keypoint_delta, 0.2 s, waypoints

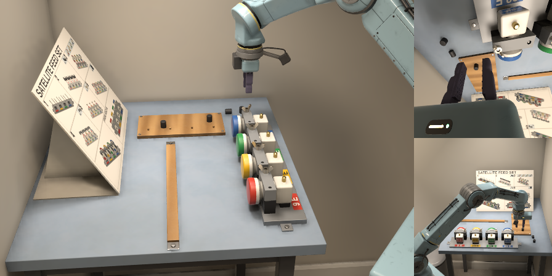R 107 563 1259, 0 100 0, 10 0 -100, 28. Base. Camera 692, 0 49 87, 100 1 0

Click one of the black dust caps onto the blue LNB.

R499508551490500500508500503 B500500500
